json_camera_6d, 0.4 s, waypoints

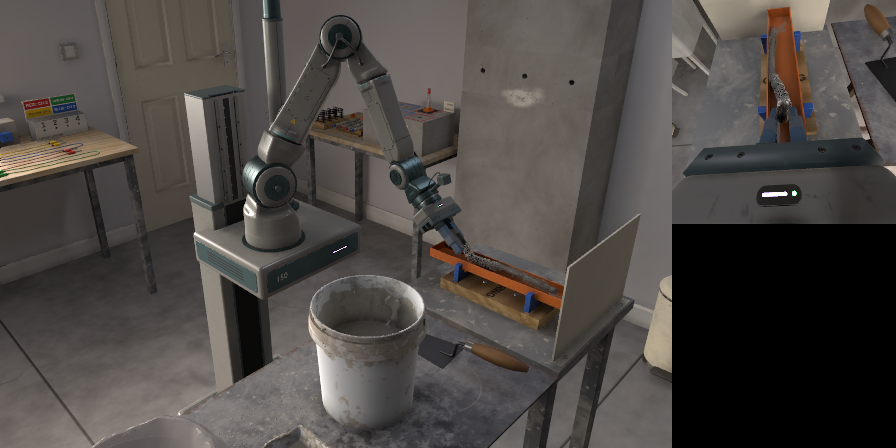R 294 54 1352, 54 81 -23, -72 30 -62, 13. Base. Camera 1567, -2 -91 -42
{"arm": {"position": [0.294, 0.054, 1.352], "rotation": [0.433, -0.503, -0.748, -0.722, 0.304, -0.622], "gripper": 0.013}, "base": [0.000, 0.000, 0.000]}

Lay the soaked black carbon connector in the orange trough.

{"arm": {"position": [0.291, 0.059, 1.358], "rotation": [0.426, -0.508, -0.749, -0.721, 0.309, -0.620], "gripper": 0.010}, "base": [0.000, 0.000, 0.000]}
